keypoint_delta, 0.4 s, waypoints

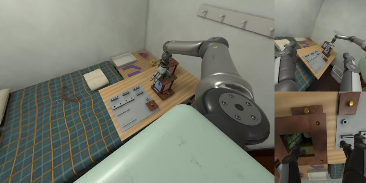R 224 631 631, -1 100 0, -85 0 -52, 115, tips 0 -68 148, 23 93 137, 0 65 149, -23 94 136. L -443 284 7, 41 9 91, 86 -38 -35, 126, tips 0 76 145, 23 -74 147, 0 -74 147, -23 -74 147. Base. Head -35 53. Camera 843, 0 80 60, 100 0 0

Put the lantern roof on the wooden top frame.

R500493500508500505491500495t500497497i500509493m500503497r500509492 L500500500 B500500500 E501500
